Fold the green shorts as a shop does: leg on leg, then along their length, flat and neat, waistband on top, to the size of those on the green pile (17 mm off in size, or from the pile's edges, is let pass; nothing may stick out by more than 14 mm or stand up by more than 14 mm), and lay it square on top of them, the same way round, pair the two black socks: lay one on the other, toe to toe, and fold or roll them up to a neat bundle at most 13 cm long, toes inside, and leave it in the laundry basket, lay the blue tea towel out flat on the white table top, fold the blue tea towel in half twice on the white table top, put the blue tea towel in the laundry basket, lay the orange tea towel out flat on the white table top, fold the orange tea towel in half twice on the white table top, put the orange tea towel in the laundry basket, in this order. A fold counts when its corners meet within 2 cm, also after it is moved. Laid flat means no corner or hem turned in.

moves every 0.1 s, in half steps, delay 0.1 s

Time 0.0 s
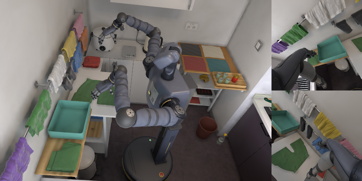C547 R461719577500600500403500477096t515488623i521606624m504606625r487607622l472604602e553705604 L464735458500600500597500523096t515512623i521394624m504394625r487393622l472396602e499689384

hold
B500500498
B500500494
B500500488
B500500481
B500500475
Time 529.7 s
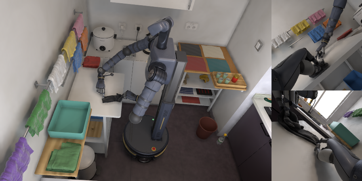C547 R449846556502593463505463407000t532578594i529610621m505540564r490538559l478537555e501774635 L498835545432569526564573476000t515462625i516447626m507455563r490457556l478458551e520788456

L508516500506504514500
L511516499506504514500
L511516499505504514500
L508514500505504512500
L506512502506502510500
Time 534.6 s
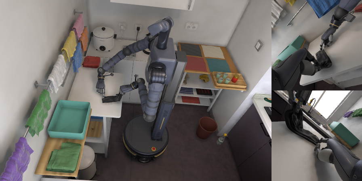C547 R449846556502593463505463407000t532578594i529610621m505540564r490538559l478537555e501774635 L492825543474597497596526512000t515462625i516447626m507455563r490457556l478458551e548800469

L478488498503500474500
L478490496503500474500e470502512
L478490498503500474500
L476490497503500474500
L474492497504502472500
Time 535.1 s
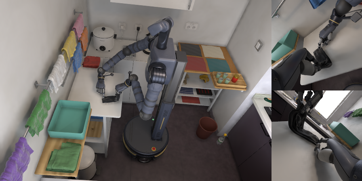C547 R449846556502593463505463407000t532578594i529610621m505540564r490538559l478537555e501775635 L487822542499600500599501512000t515462625i516447626m507455563r490457556l478458551e541801473

L474492497504502472500
L474494497503500474500
L474496497501500473500
L474496497501502473500
L474498497503502474500e456490511
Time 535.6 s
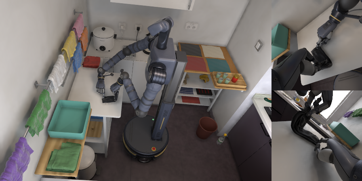C547 R449846556502593463505463407000t532578594i529610621m505540564r490538559l478537555e501775635 L481821541524597502596476511000t515462625i516447626m507455563r490457556l478458551e534801480

L476500497502500478500e454486500
L474502495501500482500e459486499
L476504497502500484500e465488501
L476504497502500484500e467488499
L476506497502500484500e467486499
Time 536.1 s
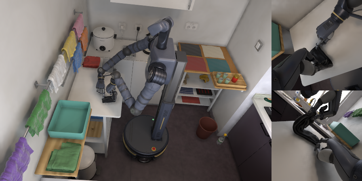C547 R449846556502593463505463407000t532578594i529610621m505540564r490538559l478537555e501775635 L475821541542591504590458509000t515462625i516447626m507455563r490457556l478458551e523798481

L474506495502500484500e469486500
L474508495500498484500e469486500
L478508496500500484500e469484500
L480508499502500486500e471486498
L480508499503500490500e476486496
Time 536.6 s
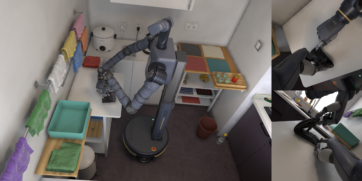C547 R449846556502593463505463407000t532578594i529610621m505540564r490538559l478537555e501774635 L470823540555583506583444509000t515462625i516447626m507455563r490457556l478458551e514794481

L480510497502500492500e478486496
L480514497500500494500e481488495
L482514497500500494500e481488495
L484514498502500494500e483488495
L486510498501500496500
